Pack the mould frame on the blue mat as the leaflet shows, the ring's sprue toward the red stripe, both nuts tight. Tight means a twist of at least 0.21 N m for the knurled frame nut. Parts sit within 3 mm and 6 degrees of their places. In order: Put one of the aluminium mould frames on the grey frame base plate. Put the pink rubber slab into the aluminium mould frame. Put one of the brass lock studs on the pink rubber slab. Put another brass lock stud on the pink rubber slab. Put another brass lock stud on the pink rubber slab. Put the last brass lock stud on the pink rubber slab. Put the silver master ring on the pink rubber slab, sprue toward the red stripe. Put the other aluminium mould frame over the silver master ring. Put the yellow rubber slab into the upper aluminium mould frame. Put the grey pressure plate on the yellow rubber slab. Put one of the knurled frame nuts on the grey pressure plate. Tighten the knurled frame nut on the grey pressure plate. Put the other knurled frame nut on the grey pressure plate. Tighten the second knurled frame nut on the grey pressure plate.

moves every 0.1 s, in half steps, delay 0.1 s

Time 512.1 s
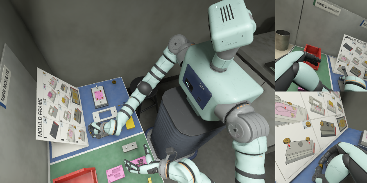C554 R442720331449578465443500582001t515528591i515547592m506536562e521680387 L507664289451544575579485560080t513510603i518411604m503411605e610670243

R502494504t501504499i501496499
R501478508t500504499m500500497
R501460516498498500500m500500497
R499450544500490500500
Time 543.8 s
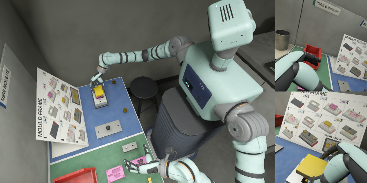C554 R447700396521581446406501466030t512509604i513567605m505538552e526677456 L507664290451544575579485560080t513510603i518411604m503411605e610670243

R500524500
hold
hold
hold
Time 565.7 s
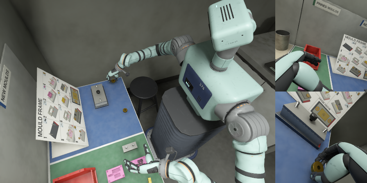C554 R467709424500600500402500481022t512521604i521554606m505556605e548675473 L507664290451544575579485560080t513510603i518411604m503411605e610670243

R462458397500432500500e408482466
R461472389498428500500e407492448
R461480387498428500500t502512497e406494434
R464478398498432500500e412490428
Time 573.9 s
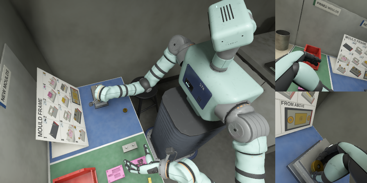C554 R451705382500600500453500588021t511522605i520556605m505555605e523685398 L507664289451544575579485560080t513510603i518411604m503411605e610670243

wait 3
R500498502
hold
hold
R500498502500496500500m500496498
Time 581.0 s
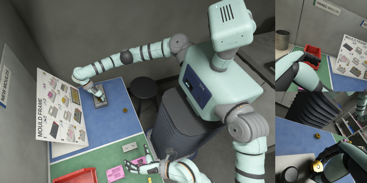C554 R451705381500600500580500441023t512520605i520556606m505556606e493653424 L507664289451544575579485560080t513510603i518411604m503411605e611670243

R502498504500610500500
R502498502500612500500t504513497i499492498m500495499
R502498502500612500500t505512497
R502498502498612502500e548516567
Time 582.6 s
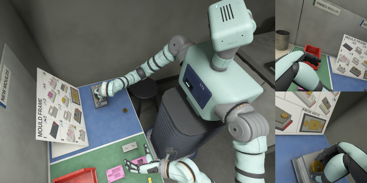C554 R451705382501600499431501573021t511521604i520554606m505554605e516683420 L507664290451544575579485560080t513510603i518411604m503411605e610670243

R502496498502544500500
R502496498502516502500
hold
hold
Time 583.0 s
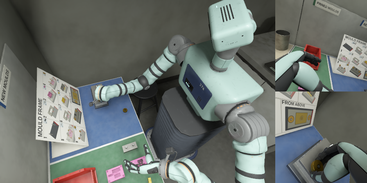C554 R451705382501600500453500588020t512522604i521556606m506555605e520685402 L507664289451544575579485560080t513510603i518411604m503411605e610670243

R502498502500500500500
hold
R500496500
hold
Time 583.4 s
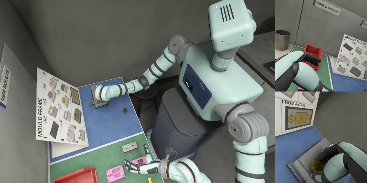C554 R452705382501600500453500588020t513522605i521556606m506555605e520685402 L507664289451544575579485560080t513510603i518411604m503411605e610670243

R500498500500498502500t504510498i498492498m499497499
R498496500500476502500t502504499i499497499m500499499
R498496498500448502500t500499500i500501500m500501500
R498496498498420502500t500499500e472486628
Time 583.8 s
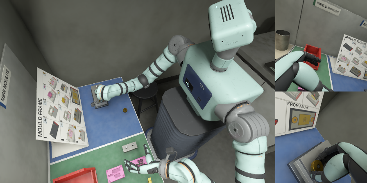C554 R451705382501600501441500581022t513522605i520557606m505555605e520685406 L507664289451544575579485560080t513510603i518411604m503411605e610670243

R498496500498400500500t500498500i501502500m501502500
R502498502500392498500t500498500i500502500m500501500
R504498502498388498500t500496500i500505500m500504500
R504496502498388500500t500494500i499506500m500505500
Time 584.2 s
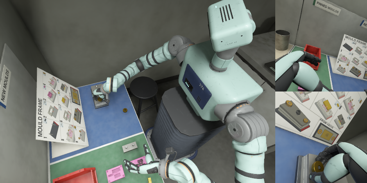C554 R451705382500600502402500520027t513519605i521559606m505558606e514679435 L507664289451544575579485560080t513510603i518411604m503411605e610670243

R504496502498388500500t499495500i500504500
R504496500496390498500t499499500
R500496502496390500500i500500499
R500496502498390500500
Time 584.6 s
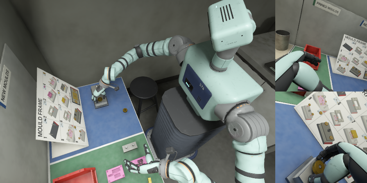C554 R451705382501600502420502440036t513514605i521563606m506562606e512666454 L507664290451544575579485560080t513510603i518411604m503411605e610670243

R500494502498390500500
R500494502496390500500
R500494500498390500500i500499500e460496439
R500494498498390500500
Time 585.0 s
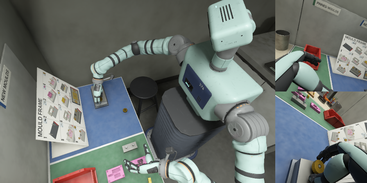C554 R451705382500600501491501400034t513515605i520563605m506562606e507659454 L507664290451544575579485560080t513510603i518411604m503411605e610670243

R502496498500390500500t500503500m500498500
R502496498500390500500t500506500i500495500m500494500
R502496500502392500500
R502496500502402500500t500506500i500495500m500494500
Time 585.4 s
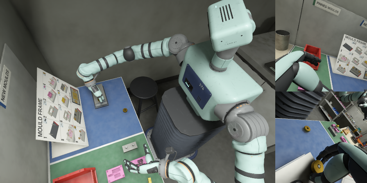C554 R451705382500600499568499427028t513519605i520560605m506559606e497656435 L507664290451544575579485560080t513510603i518411604m503411605e610670243

R502494500502420500500t500505500i500495500m500494500
R504496502504474500500t500502499i500499500m500498499
R504498504504536500500t500506498i499498499m500497498
R504498504502578502500t500511497i499496499m500496498
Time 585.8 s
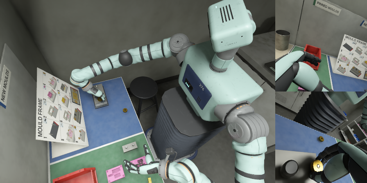C554 R451705381500600500590499456024t513520605i521558606m506556606e492651420 L507664289451544575579485560080t513510603i518411604m503411605e610670243

R502498504500600502500t501512497i499496499
R502498504500610500500
R504496502500612500500t504512497i499496499m499495498
R504496502500612500500
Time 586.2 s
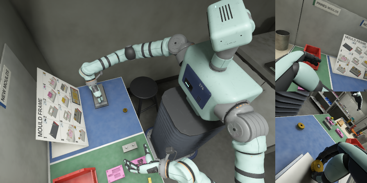C554 R451705382500600501535501406021t510523604i520557605m506555605e499657439 L507664290451544575579485560080t513510603i518411604m503411605e611670243

R504498500498610502500
R504496500498610502500i500495499
R504496500498610502500e530506536
R504498498498610500500
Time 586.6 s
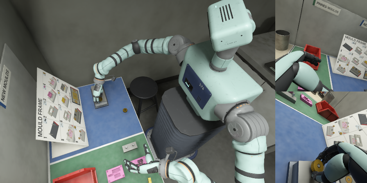C554 R451705382500600501455501411020t511523604i520557605m505555605e508658456 L507664290451544575579485560080t513510603i518411604m503411605e610670243

R504496496498612502500
R504496496500612502500
R502496496500612502500t505510498
R502496496500612502500
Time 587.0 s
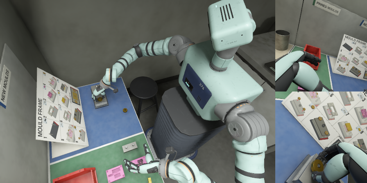C554 R451705382501600500403501474020t511523604i520557605m505555605e511664454 L507664290451544575579485560080t513510603i518411604m503411605e610670244

R502496496500612502500e501564394
R500494496502612502500
R498494496502610502500
R498494496502598504500e534548342
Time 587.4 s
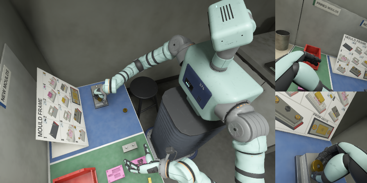C554 R451705382501600499417502555020t511522604i520556605m505554605e512678433 L507664290451544575579485560080t513510603i518411604m503411605e610670243

R500494496504580502500t505510497i499497499m500498499e540528350
R502496498504526500500t503505499i500499500m500499500
R502498498502464502500t501500500i500501500m500499500e502504538
R500496502500422502500t500498501m500499500
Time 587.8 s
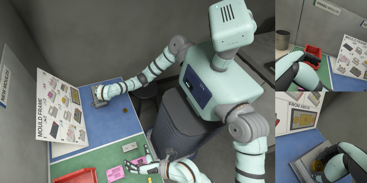C554 R451705382501600500441501581021t511522604i520557605m504556605e518685408 L507664289451544575579485560080t513510603i518411604m503411605e610670243

R500496502500400502500t500497500i500501499m500500499
R502498500500392500500t500497500i500502500m500501499
R502498500500390498500t500495499i500505500m500504499
R504498500498388500500t501495500m501506500
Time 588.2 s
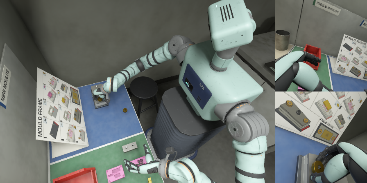C554 R451705382500600501402500520026t511519605i520559605m504557605e514679435 L507664290451544575579485560080t513510603i518411604m503411605e610670244

R504496502496388500500t501497500
R502494502498390500500t501500500
R500496502498390500500t501501500
R500496502498390500500
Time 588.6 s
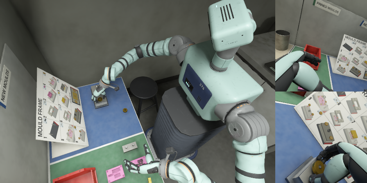C554 R451705382500600502420501440034t512515604i520562605m505563605e513666454 L507664290451544575579485560080t513510603i518411604m503411605e610670243

R498494502498390500500e475476488
R498494502498390500500
R500496500498390500500
R502496498498390498500
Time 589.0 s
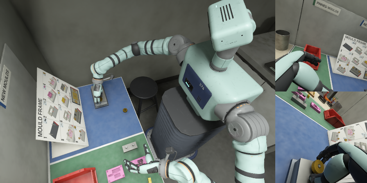C554 R451705382500600501491501400034t512516604i520562605m505563605e507660453 L507664290451544575579485560080t513510603i518411604m503411605e610670243

R502494498500390498500t500502500i500499500m500499500
R502494500500390500500t500505500i500496500m500496500
R504496500500390500500t500505500
R504496500502402500500t500505500i500496500m500496500
